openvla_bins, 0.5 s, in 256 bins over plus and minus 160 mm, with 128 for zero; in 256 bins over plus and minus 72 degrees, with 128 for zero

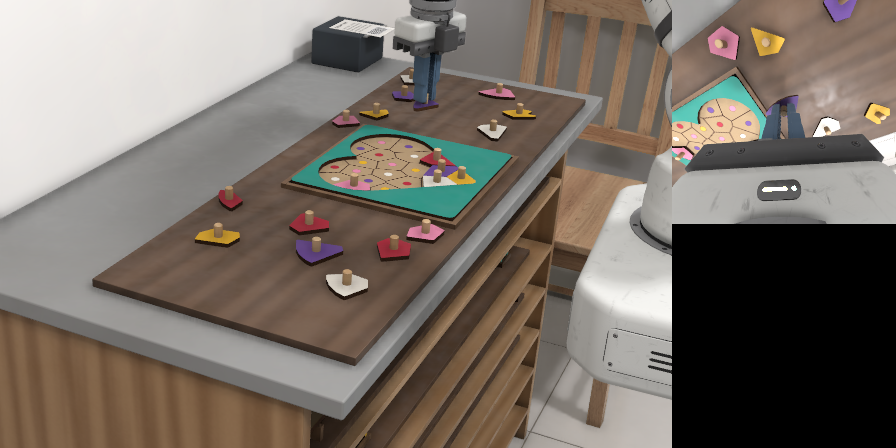R 138 -204 1686, -5 90 44, 75 -26 61, 9. Camera 617, 4 -90 -44

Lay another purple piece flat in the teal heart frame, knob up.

65 157 69 129 112 120 17
